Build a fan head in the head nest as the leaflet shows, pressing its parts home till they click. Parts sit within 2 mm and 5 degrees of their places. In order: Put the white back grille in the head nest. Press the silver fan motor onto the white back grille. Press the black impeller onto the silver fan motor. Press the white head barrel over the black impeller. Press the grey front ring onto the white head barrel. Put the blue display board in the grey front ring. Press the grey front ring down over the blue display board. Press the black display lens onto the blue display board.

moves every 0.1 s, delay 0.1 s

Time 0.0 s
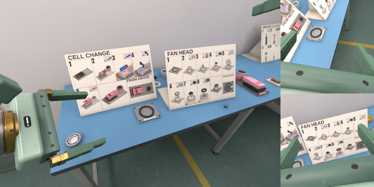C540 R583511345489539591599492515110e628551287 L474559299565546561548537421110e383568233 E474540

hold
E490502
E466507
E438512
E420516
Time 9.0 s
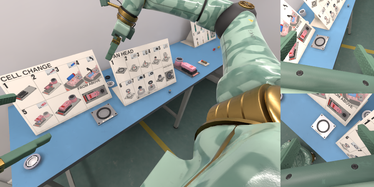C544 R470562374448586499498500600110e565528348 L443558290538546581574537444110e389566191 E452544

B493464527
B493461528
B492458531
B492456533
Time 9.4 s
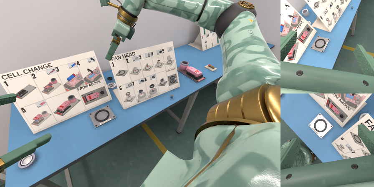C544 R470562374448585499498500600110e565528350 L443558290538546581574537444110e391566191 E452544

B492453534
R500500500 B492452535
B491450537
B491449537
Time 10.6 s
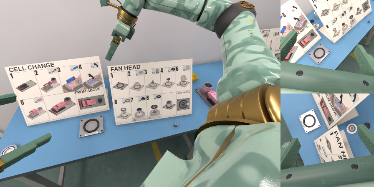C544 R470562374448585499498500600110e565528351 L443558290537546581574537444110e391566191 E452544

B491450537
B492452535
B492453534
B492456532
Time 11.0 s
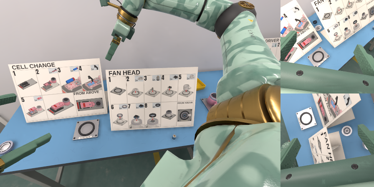C544 R470562374448585499498500600110e565528351 L443558290537546581574537444110e391566191 E452544

B493458530
B493461529
B493463527
B494466524
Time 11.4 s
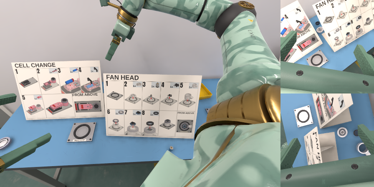C544 R470562374448585499498500600110e565528348 L443558290537546581574537444110e389566191 E452544

B495470522
B495474520
B495476518
B496480515
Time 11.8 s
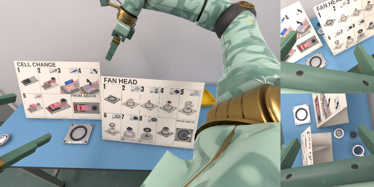C544 R470562374448585499498500600110e565528349 L443558290537546581574537444110e390566191 E452544

B497484512
B498487509
B498491506
B499495503
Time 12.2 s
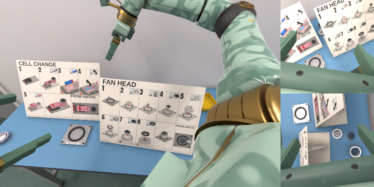C544 R470562374448585499498500600110e565528348 L443558290537546581574537444110e389566191 E452544

hold
hold
hold
hold
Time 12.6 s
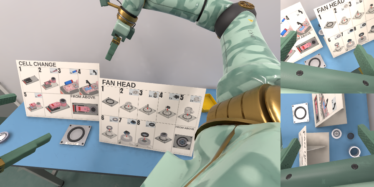C544 R470562374448585499498500600110e565528348 L443558290537546581574537444110e389566191 E452544

hold
R501512504500499500460 L494506494497498500500
R501525510501499500460 L487514487493495500500
R502538514501498500460 L481522480488493500500
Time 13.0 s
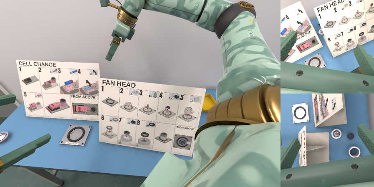C544 R470566375448586498497500600083e565529349 L441560288536548580576535445110e388566188 E452544

R503548515500497500485 L476527476486492500500
R503553513500496500500 L474529474485491500500
R502553510500495500500 L475529473484491501500
R502554507500495500500 L475528473484491501500
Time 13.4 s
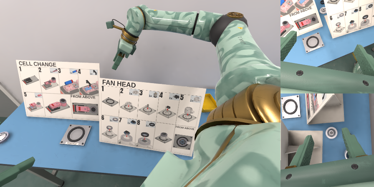C544 R471587381449586496492500600055e563537350 L431572278526564572582524449110e388563176 E452544

R501555503500496500500e491515503 L474528473484491500500
R499555499501497500500e489515503 L474529473484491500500
R498555497501497500500 L474528472485491501500
R497552495500497500500 L476526473485491501500
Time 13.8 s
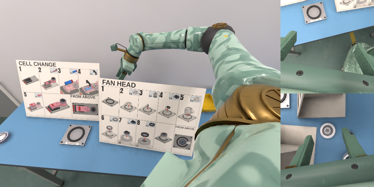C544 R471611382450586493485500599055e558544351 L420585266518579558589513456110e388560166 E452544

R498549494500497501500 L477525475486491500500
R498540494 L481520480489493500500
R498529494500499501500 L487515485491495501500
R499515497 L493507491
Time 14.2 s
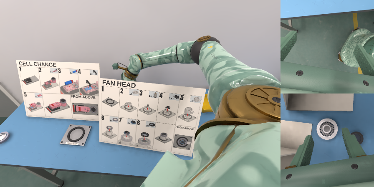C544 R471631380450586490482500598055e553553351 L411595256512589544594505465110e389558162 E452544

L498502497
R500500500 L500500500499500500500
hold
L500499500500500500500
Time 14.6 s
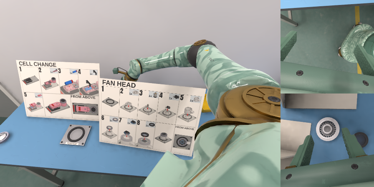C544 R470634379449586490481500598055e553553351 L410596255511590541594504466110e389558162 E452544

R500500499
R497505498
R493512497
R491516497
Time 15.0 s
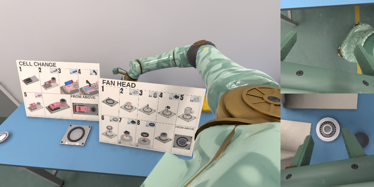C544 R470635379449586490481500598055e552554351 L410596255511590541594505466110e389558162 E452544

R490517497501499500500
R491517497
R491516498
R493511499
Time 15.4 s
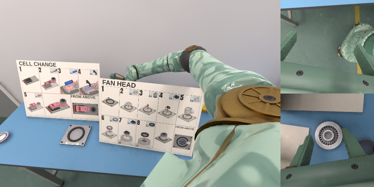C544 R465643378450586490480500598055e545560351 L410596255511590541594505466110e389558162 E452544

R496506499
hold
hold
hold
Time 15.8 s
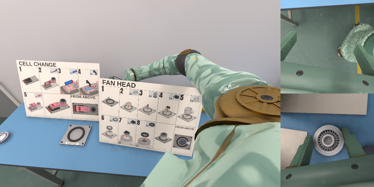C544 R463645378449586490480500598055e543561351 L410596255511590541594505466110e389558162 E452544

R500500500500500500481
hold
hold
hold
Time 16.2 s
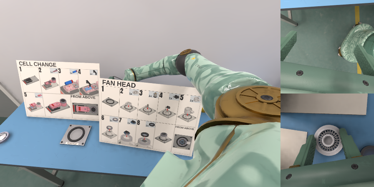C544 R463645378449586490480500598046e543561350 L410596255511590541594505466110e389558162 E452544

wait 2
R502488500500501500500
R505474502
R510460506499503500500
R515453509499505500500e524471502
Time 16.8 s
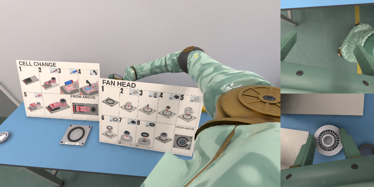C544 R465638378449586491482500598046e549555351 L410596255511590541594504466110e389558162 E452544

R516449509500506500500
R513446507500506500500
R508446503499506499500
R503446500499506499500
